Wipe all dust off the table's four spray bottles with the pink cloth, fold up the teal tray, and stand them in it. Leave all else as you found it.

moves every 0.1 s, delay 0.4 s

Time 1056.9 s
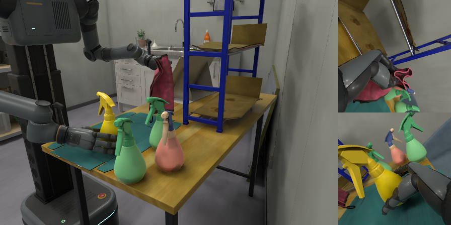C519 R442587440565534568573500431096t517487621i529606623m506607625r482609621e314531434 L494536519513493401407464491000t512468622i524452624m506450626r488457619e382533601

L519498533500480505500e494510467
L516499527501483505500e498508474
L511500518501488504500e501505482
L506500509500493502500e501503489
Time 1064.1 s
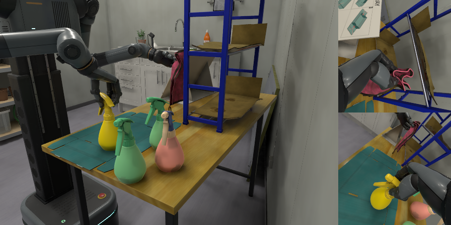C519 R443559446499600500567500574011t517532624i525559625m506559625r487557621e341509411 L509534544558500419428453449001t512468622i524452624m506449626r488455620e375539580

R501460500
R501451500
R505450501502501502500
R512460503505503506500
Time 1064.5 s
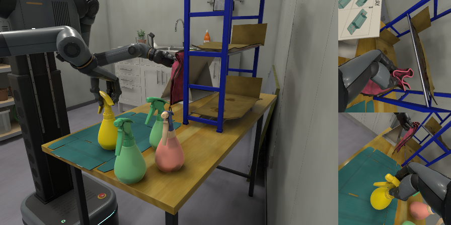C519 R443556446499600500567500574011t517531624i525559625m506559625r487556621e341508411 L509534544558500419428453449001t512468622i524452624m506449626r488455620e375539580

R527477506511507514500
R541493509516511521500
R547506513518513525500
R547511514518514525500
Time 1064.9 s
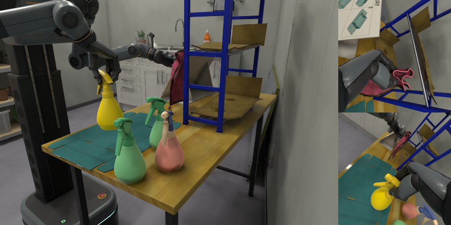C519 R445535447496600504569500573011t517531624i525559625m506558625r487556621e346501407 L509534544558500419428453449001t512468622i524451624m506449626r488455620e375539580

R544513517515517524500
R539513520510519522500
R532514525502523521500i498478490r500498499
R527514531493527520500
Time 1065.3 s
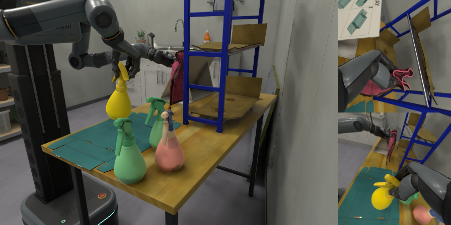C519 R460535452469591528578508562011t517531624i525559625m506558625r487555620e365499413 L509535544559500419429453448001t512468622i524451624m506449626r488455620e375539580

R523512535486530519500e515492513
R520511535482531517500e516489513
R522509528479529511500
R526507519478525505500
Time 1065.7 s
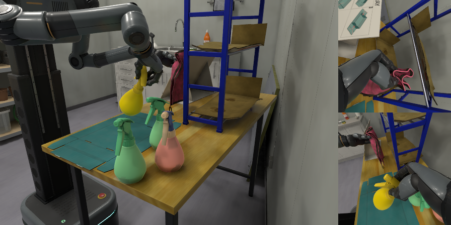C519 R477541464453573550588535533011t517531624i525559625m506558625r487554620e388496430 L509534544559500419429453449001t512468622i524452624m506449626r488455620e375539580

R531506505476520496500
R536505492474516489500
R540504482472513483500
R542505478471510480500
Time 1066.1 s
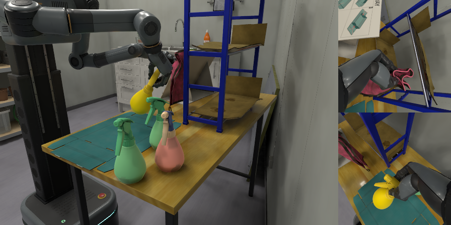C519 R487545477461579547584552483011t517531624i525559625m506558625r487555620e396490438 L509534544558500419429453449001t512468622i524452624m506449626r488455620e375539580

R535510481475507483500e509499528
R525516487482505487500e510502528
R514519493490503492500e505502521
R504518497e502503512
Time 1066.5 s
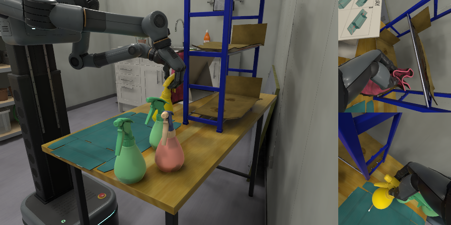C519 R502548471483596522584526453011t517531624i525559625m506559625r487555620e401487445 L509534544558500419429453449001t512468622i524452624m506449626r488455620e375539580

R499515499e502502507
R499510499e501501505
R500505499e501500504
R500503500e501499503
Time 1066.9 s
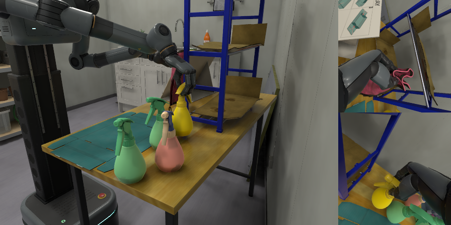C519 R513555466499600501583501444011t517531624i525559625m506558625r487555620e405487457 L509535544558500419429452449001t512468622i524452624m506449626r488455620e375539580

R500502501e500499503
hold
hold
hold
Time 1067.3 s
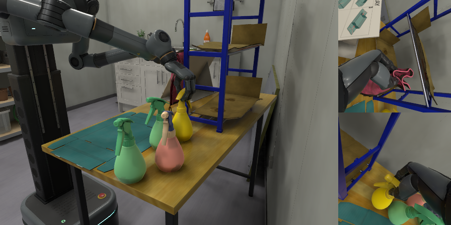C519 R512559465500600501583501444011t517531624i525559625m506558625r487555621e405488460 L509534544558500419428453449001t512468622i524452624m506449626r488455620e375539580

R500499500
hold
hold
hold
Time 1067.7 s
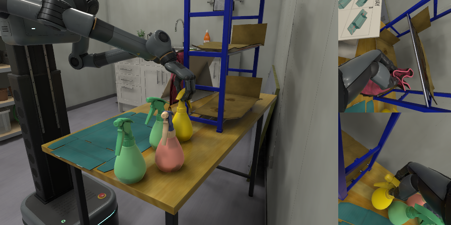C519 R512559466500600501583500444011t517531624i525559625m506558625r487555620e405488460 L509534544558500419428453449001t512468622i524452624m506449626r488455620e375539580

hold
R500501500t502519494i499488496m500494498r500499500
Rt500499500i500499500m500499500r500499500
Ri500501500m500501500r500501500
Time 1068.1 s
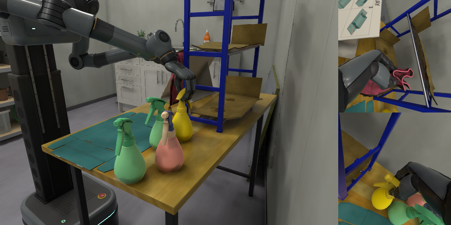C519 R513559466500600501583501444011t517531624i525559625m506558625r487555620e405488460 L509534544558500419428453449001t512468622i524452624m506449626r488455620e375539580

Rt500499500i500502500m500502500r500502500
Rt500500499i500503500m500503500r500503500
R500500500t500498500i500503500m500503500r500503500
Rt500493499i501508499m500508499r499509500
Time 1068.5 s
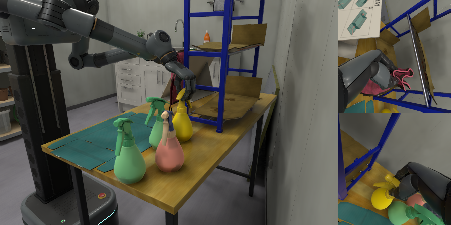C519 R513559466500600501583501444014t517529624i525559625m506559625r487556621e405488461 L509534544558500419428453449001t512468622i524452624m506449626r488455620e375539580

Rt500489500i501512500m500513500r499516500
Rt500492500i501511500r499514500
Rr499509500
hold
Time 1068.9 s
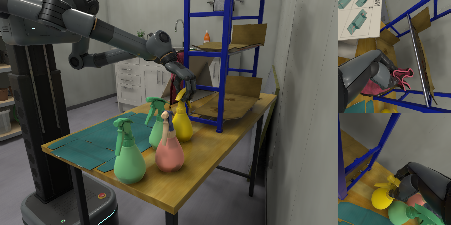C519 R513559466500600501583501444021t517526624i525564625m506564625r486561621e405488461 L509534544558500419428453449001t512468622i524451624m506449626r488455620e375539580

hold
hold
hold
R499498500
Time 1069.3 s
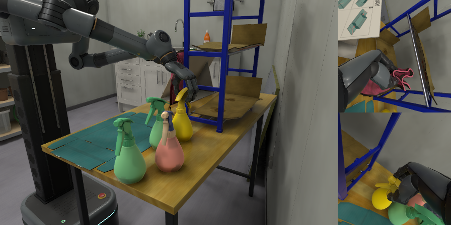C519 R513559466500600501583501444040t516519624i526575625m506575625r485575621e405488461 L509534544558500419428453449001t512468622i524451624m506449626r488455620e375539580

R499495500
R499488500
R499480500
R500473499
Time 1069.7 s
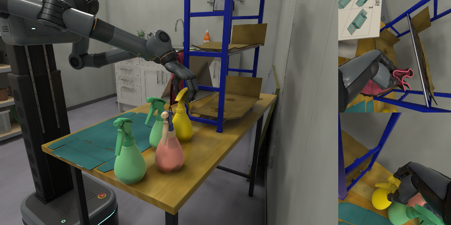C519 R513559466500600501583501444040t516518624i526575625m506575625r485575621e405488460 L509534544558500419428453449001t512468622i524451624m506449626r488455620e375539580

R501470499
R500477500
R500489500
R500498500
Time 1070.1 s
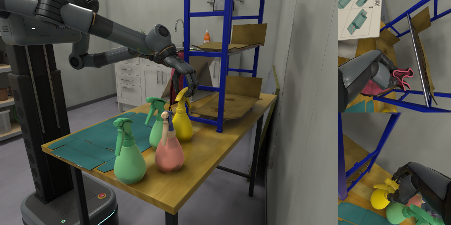C519 R512551466500600500583500444040t516518624i526575625m506575625r485575621e405483455 L509534544558500419428453449001t512468622i524451624m506449626r488455620e375539580

R500500500
hold
R499494499 L503502499
R499485499 L509506498e510501507
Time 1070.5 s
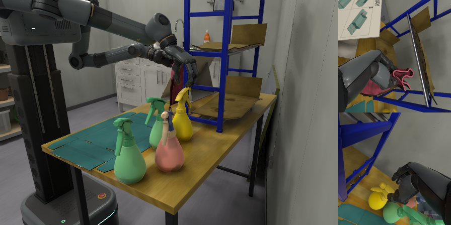C519 R512545466500600501583501444040t516518624i526575625m506575625r485575621e405480453 L509534544558500419428453449001t512468622i524451624m506449626r488455620e375539580

R494476493506499503500e497482483 L516512497e518502513
R483469483515498509500 L523518496e525503512
R473465474524498514500 L528522494e529504509
R467465468529497516500 L528522493t506485496i499512495e529504502
R465468467531496517500 L528521493t506481494i499514494m500510494r500501500e528505494
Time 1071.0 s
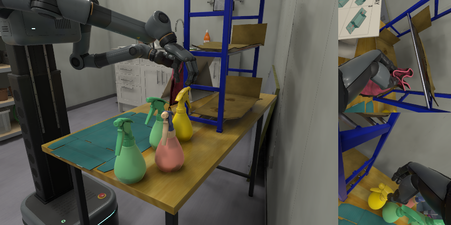C519 R512542465500600501583501444040t516518624i526575625m506575625r485575621e405478452 L511536544558500419428453449001t512468622i524451624m506449626r488455620e377539581

R464469468531496517500 L529520494t507478493i499516493m500511494e528506490
R464472471530495516500 L531517494t507474491i499517492m500512494r500501499e529505489
R463473471528496515500 L533514494t508471489i498519491m500513493r500501499e532503489
R462475471523497511500 L534511494t508468486i498520489m500514492r500502499
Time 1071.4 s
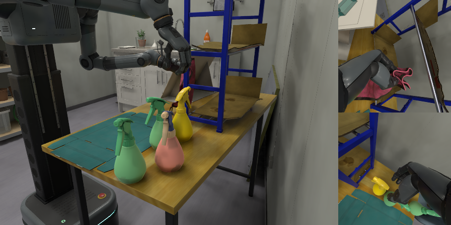C519 R502528457483594530582531451040t516518624i526575625m506575625r485575621e399470436 L522544541558500419428453449001t512468622i524451624m506449626r488455620e388541585

R460478469516498506500 L534509493
R457480467510500501500 L533507493
R455481467506501498500 L533506493
R455483468504502497500 L534506493
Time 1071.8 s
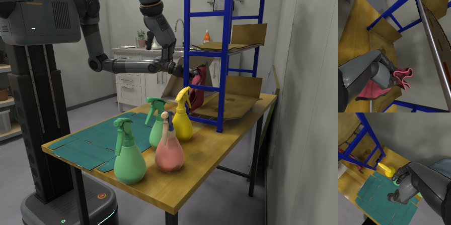C519 R486515445461567564573565477040t516518624i526575625m506575625r485575621e396469431 L535552539558499419428452449001t512468622i524452624m506450626r488456619e402543581

R456483469503502496500e452498470 L535505493
R457483469503502496500e452495476 L535504493
R456483468503502496500e453495480 L536503492
R456486469501501495500 L531502494
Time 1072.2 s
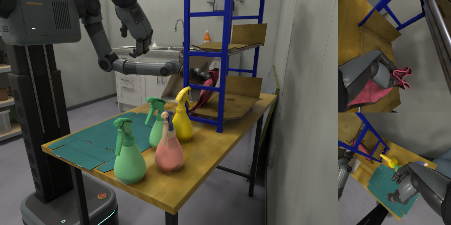C519 R468505432459554573571569489040t516518624i526575625m506575625r485575621e381470415 L550556536558499419428452449000t512467622i524451624m506449626r488457619e416541577

R456490470497501494500 L524501496
R455498473490501492500 L515501497
R455506477480500489500
R455515481472499486500 Lt508472488i498520490m500513492r500499500
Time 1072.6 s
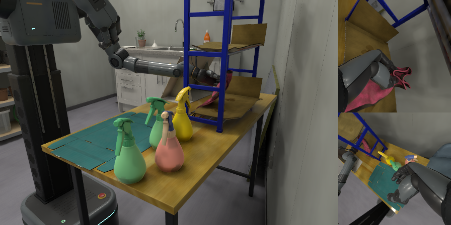C519 R450498419465554577575565489040t516518624i526575625m506575625r485575621e359469403 L566558532558499419428452449000t512467622i524451624m506449626r488457619e432537572

R455521483467499485500 Lt507479493i499516493m500511494r500498501
R456523485465499484500 Lt506487496i499512495m500509495r500497501
R456526486464499484500 Lt506488497i499511496
R461524489468499486500
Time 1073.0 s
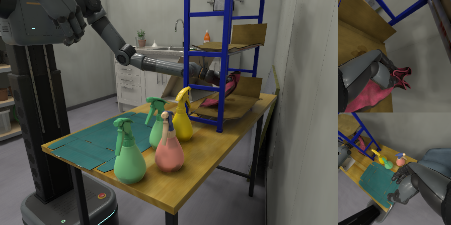C519 R429499405476574563584548475040t516518624i526575625m506575625r485575621e327465400 L573558531558500419428452449000t512467622i524451624m506449626r488457619e440532569

R470518493476498489500
R482511496485498493500 Lt506486496m500508496
R493506498
hold
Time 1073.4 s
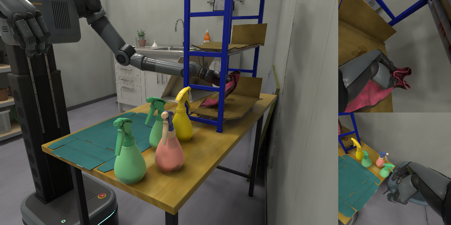C519 R411510396497599516591509461040t516518624i526575625m506575625r485575621e298449413 L573558531558500419428452449001t512469622i524452624m506450626r488455620e440533569

hold
L500500500
hold
hold
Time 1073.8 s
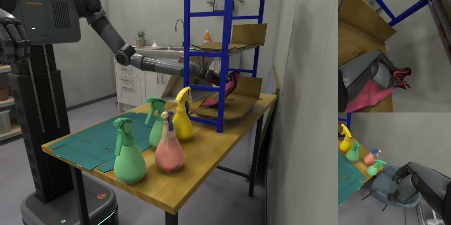C519 R405514394506600498592493462040t516518624i526575625m506575625r485575621e294443419 L573558531558500419428452449001t512469622i523453624m506450626r488454620e440533569

L513501499500497500500
L525504497501494500500
L527506495501493500500t506484496i499510496
L520509496502493501500t507480494i499512494m500509495r500501500
